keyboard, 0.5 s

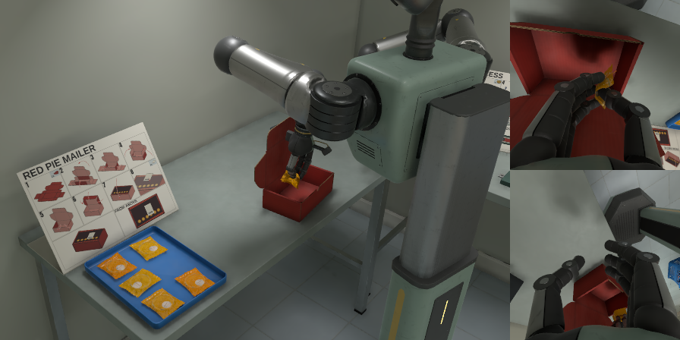R 382 918 1673, -1 99 -17, 39 -15 -91, 30, tips 0 -25 145, 23 23 147, 0 23 146, -23 23 147. L 151 923 1500, -11 99 6, -53 -1 -85, 0, tips 0 14 143, 23 5 145, 0 -4 148, -23 4 144. Base. Camera 1051, 1 52 85, 100 -2 0

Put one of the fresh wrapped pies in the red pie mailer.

R> s1 L> d4 f4 w7 e1 x1
